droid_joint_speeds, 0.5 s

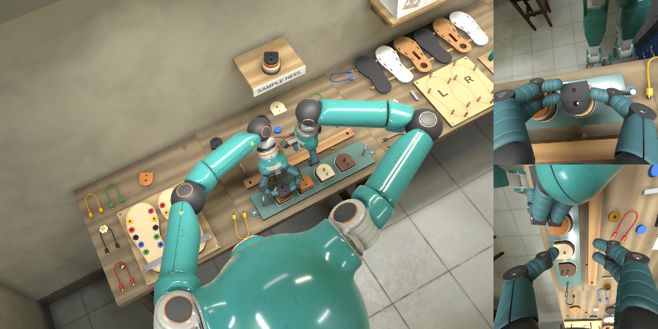R joints 76 92 -49 128 98 -89 57, 380 -300 143, 0 -1 -100, 100 0 0, 50, tips 0 -34 145, 12 33 147, -12 33 146. L joints 104 -1 -73 52 -65 94 151, 324 -196 72, -59 -4 -81, 17 97 -17, 36, tips 0 27 129, 12 -25 130, -12 -27 130. Torso joints 436. Base. Camera -220 137 1475, 44 -17 -88, -47 -88 -6

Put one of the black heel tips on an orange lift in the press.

[0.00, 0.00, 0.00, 0.00, 0.00, 0.00, 0.00, 0.60, 0.000, 0.000, 0.000, 0.000, 0.000, 0.000, 0.000, 0.000, 0.000, -0.02, -0.05, -0.03, -0.09, -0.02, 0.01, -0.07, 0.74, 0.000, 0.000, 0.000, 0.000, 0.000, 0.000, 0.000, 0.000, 0.000, 0.000, 0.000, 0.000, 0.000]
